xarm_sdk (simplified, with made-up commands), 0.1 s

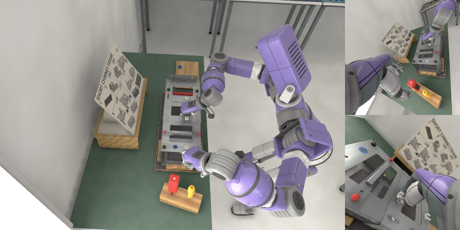R 518 -43 171, 0 -20 -98, 100 -1 0, 4, tips 14 34 124, 15 62 125, 7 45 62, -10 43 56. L 498 353 393, 0 0 -100, -68 73 0, 60, tips 15 -9 124, 24 -84 125, 6 -84 125, -10 -40 66. Base. Camera 580 769 1211, 1 -62 -78, -100 -5 3
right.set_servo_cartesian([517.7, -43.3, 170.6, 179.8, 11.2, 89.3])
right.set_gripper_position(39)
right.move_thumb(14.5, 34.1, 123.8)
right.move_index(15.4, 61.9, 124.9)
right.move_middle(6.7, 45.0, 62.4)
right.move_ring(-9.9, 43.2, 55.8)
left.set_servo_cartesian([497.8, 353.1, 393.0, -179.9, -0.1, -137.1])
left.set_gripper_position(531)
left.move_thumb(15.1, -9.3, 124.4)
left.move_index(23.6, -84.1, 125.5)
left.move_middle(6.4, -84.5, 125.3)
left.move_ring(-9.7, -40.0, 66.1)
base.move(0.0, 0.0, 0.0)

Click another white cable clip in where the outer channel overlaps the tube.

right.set_servo_cartesian([517.6, -43.4, 170.9, 179.8, 11.2, 89.3])
right.set_gripper_position(0)
right.move_thumb(15.4, 43.1, 120.9)
right.move_index(16.9, 51.9, 121.9)
right.move_middle(6.7, 45.0, 62.3)
right.move_ring(-9.9, 43.3, 55.8)
left.set_servo_cartesian([497.9, 353.1, 392.9, -179.9, -0.1, -137.1])
left.set_gripper_position(534)
left.move_index(23.6, -83.9, 125.5)
left.move_middle(6.3, -84.6, 125.4)
left.move_ring(-9.7, -40.0, 66.2)
base.move(0.1, 0.0, 0.0)
